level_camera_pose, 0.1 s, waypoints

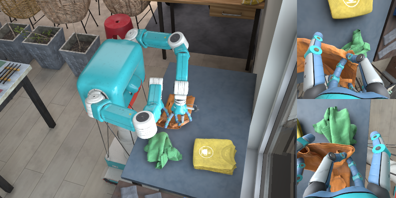R -100 1204 936, -10 95 -31, -46 23 86, 0, tips 0 -7 122, 75 0 121, 0 6 124, -75 0 122. L 20 1206 899, -12 95 -30, 44 -22 -87, 1, tips 0 7 123, 76 0 122, 0 -7 123, -75 0 122. Base. Camera 1369, -9 74 67, 99 12 0
R475801484490595469454523586000t500500500i500500500m500500500r500500500 L505801475488595470544478413001t500500500i500500500m500500500r500500500 B500500500

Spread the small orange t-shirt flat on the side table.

R473797479487592462454528584000t500529475m500459455r499500500 L503797470486592464545473415000t500470473m500540458
